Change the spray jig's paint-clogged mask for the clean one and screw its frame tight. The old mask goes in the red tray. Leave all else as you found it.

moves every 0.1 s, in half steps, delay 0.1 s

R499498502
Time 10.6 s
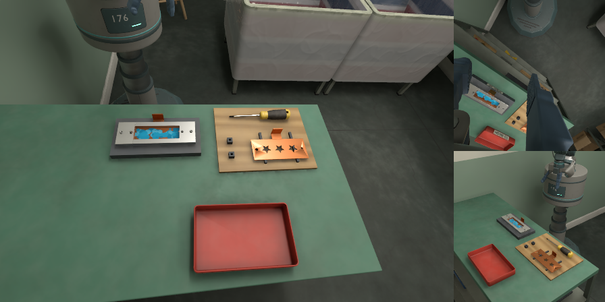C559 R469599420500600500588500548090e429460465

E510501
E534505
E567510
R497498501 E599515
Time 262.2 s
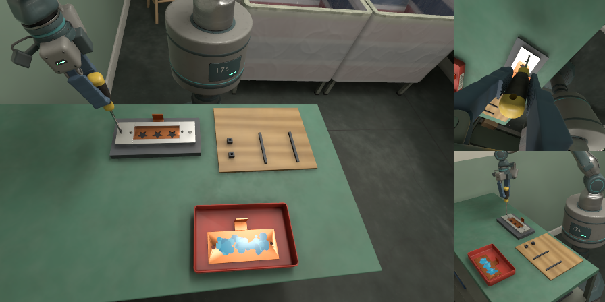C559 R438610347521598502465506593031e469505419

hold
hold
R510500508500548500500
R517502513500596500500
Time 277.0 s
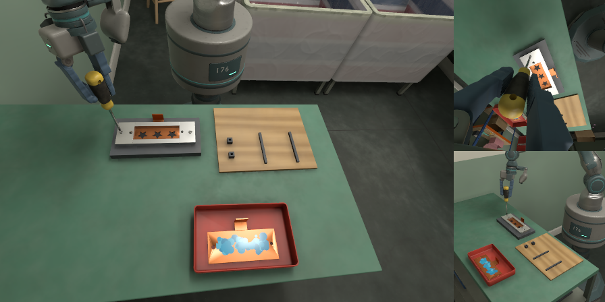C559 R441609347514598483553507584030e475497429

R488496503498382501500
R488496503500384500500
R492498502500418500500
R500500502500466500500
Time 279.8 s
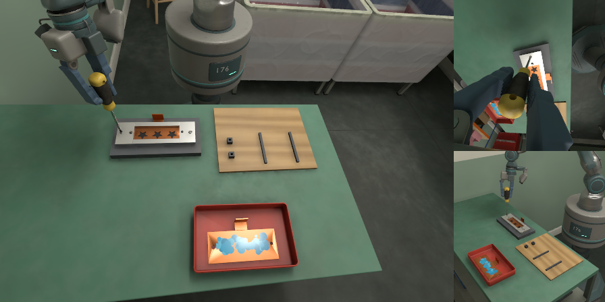C559 R442610348512598481551510585030e474497428

R515502494502606496500
R512502492503600494500
R509502489501598494500
R507502488499598496500
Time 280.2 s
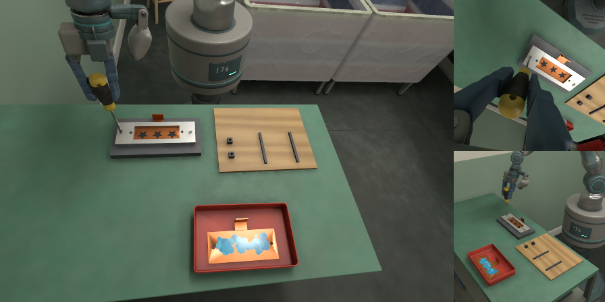C559 R444610345496597478597510524030e480495431

R504502487499598496500
R502502488498600496500
R498502488497602496500
R495502487497606497500
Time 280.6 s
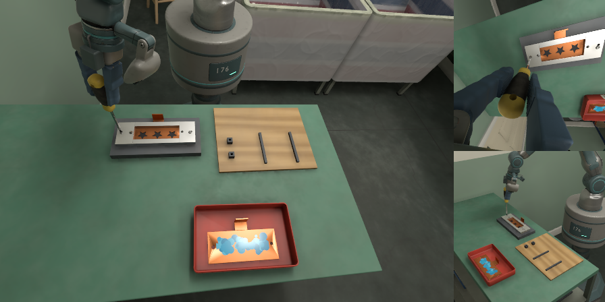C559 R444610342482597487587510452030e483496427

R490502488496612498500
R486502492496616499500
R483502494494618501500
R482502498497618503500
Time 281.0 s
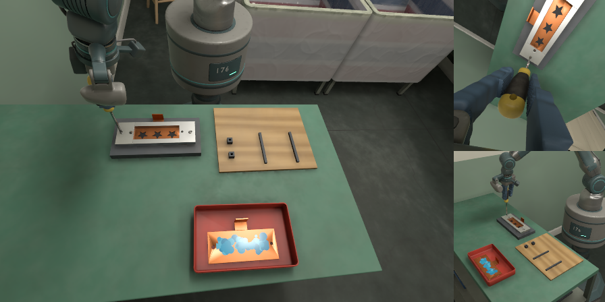C559 R442610340479598505522509403030e482501418

R482500502497618504500
R482500506496618504500
R483500512495618506500
R487500514499618505500
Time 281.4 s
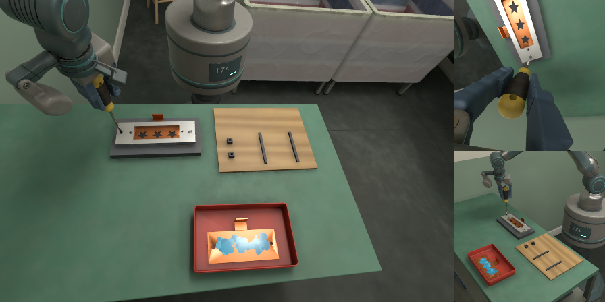C559 R439611340490598520439510421030e477509410

R492500515500616506500
R498500511499578504500
R500500506500532504500
hold
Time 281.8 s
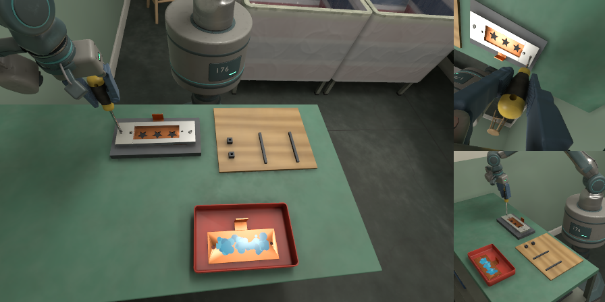C559 R437611342503598522403509476030e472511409

hold
hold
hold
hold
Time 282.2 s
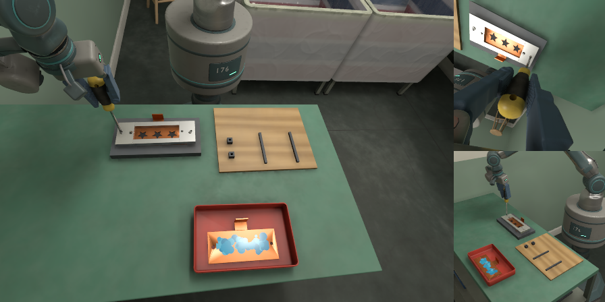C559 R437611342503598522403508477030e472511408

hold
hold
hold
hold
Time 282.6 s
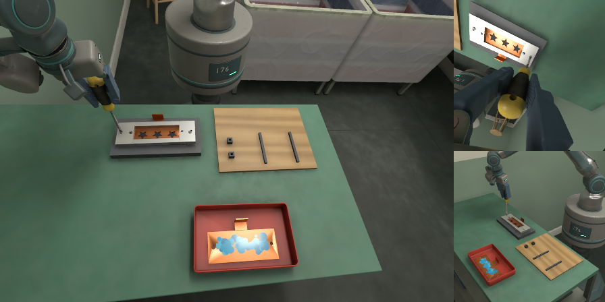C559 R437611342503598522403508477030e472512408

hold
hold
hold
hold
